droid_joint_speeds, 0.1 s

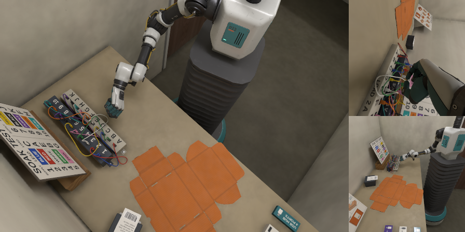R joints -18 36 106 25 -19 -56, 457 -411 932, 69 -48 -54, 60 80 6, 0, tips 18 37 106, 19 56 107, 6 44 74, -10 40 66, -21 39 60. Torso joints 458. Base. Camera 821 -30 2041, -41 -7 -91, -39 91 11

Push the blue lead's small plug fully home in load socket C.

[0.22, -0.09, -0.14, 1.20, 0.17, -1.27, 1.00, 0.000, 0.000, 0.000, 0.000, 0.000, 0.000, 0.000, 0.000, 0.000, 0.000, 0.000, 0.000, 0.000, 0.000, 0.000, 0.000, 0.000, 0.000, 0.00]
